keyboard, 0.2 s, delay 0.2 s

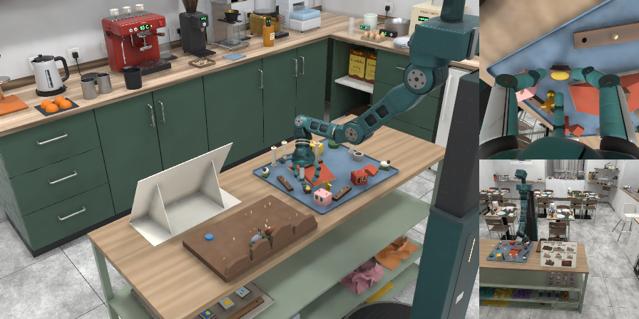R 233 1051 1674, 12 99 -4, 30 0 95, 49, tips 0 -33 152, 28 16 152, -29 17 152. Base. Camera 1111, -2 49 87, 100 4 0

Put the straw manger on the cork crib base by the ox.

> d1 f9 x1 thumb 0 -2 2 index 4 2 2 middle -3 1 2
